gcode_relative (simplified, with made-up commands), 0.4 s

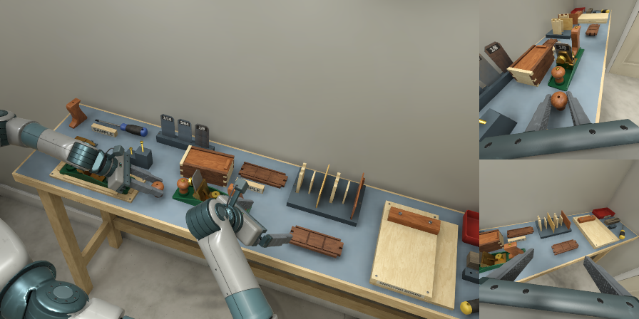R 565 -415 236, 73 -15 -67, -21 -98 0, 128. L 597 4 37, 54 -54 -64, -71 -71 0, 39. Base. Camera -80 -747 1200, 58 38 -72, 59 -81 4

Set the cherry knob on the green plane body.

T2 G91 G1 X-0.2 Y1.2 Z9.3 A0.1 B0.4 C0.0 S0.8
